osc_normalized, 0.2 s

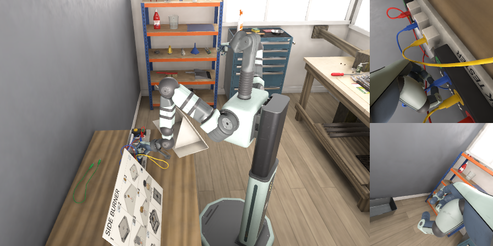R 493 -622 1181, 33 25 -91, 90 -37 22, 11, tips 15 23 91, 15 56 92, 5 37 62, -9 33 55. L 467 376 929, 40 75 -52, -88 47 -2, 0, tips 14 -30 90, 16 -46 91, 5 -38 53, -9 -36 47. Base. Camera -336 1129 1839, 46 -70 -55, -84 -54 -1

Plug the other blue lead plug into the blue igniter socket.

[-0.003, 0.000, 0.001, 0.000, 0.000, 0.000, 0.74, 0.000, 0.000, 0.000, 0.000, 0.000, 0.000, 0.000, 0.000, 0.000, 0.000, 0.000, 0.000, -0.002, 0.001, 0.001, 0.000, 0.000, 0.000, 1.00, 0.000, 0.000, 0.000, 0.000, 0.000, 0.000, 0.000, 0.000, 0.000, 0.000, 0.000, 0.000, 0.000, 0.000, 0.000]
